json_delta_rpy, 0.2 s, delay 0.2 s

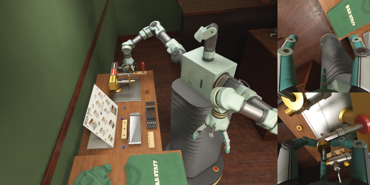R 233 -657 207, 0 0 -100, 7 -100 0, 39, tips 0 -28 133, 24 14 133, -24 14 133. L 334 358 450, 0 0 -100, 84 -54 0, 142, tips 0 82 147, 71 -41 147, -71 -41 147. Base. Camera 849 687 1204, -35 -68 -65, -86 51 -8

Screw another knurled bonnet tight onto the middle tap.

{"right": {"position": {"x": -0.6, "y": -0.1, "z": 0.4}, "rotation": {"roll": 0.0, "pitch": -0.1, "yaw": 0.9}}}
